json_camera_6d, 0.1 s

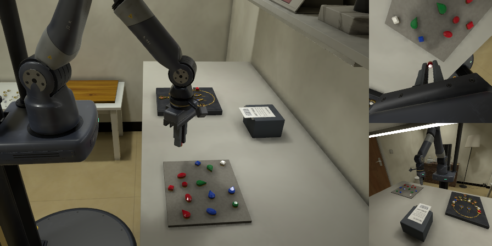R -14 53 939, -4 86 51, -54 41 -74, 14. Base. Camera 1428, 4 -86 -51
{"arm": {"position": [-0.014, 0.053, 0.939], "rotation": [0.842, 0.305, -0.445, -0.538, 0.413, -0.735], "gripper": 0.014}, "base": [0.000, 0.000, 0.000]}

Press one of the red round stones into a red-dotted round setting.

{"arm": {"position": [-0.011, 0.021, 0.992], "rotation": [0.827, 0.322, -0.460, -0.560, 0.408, -0.721], "gripper": 0.000}, "base": [0.000, 0.000, 0.000]}
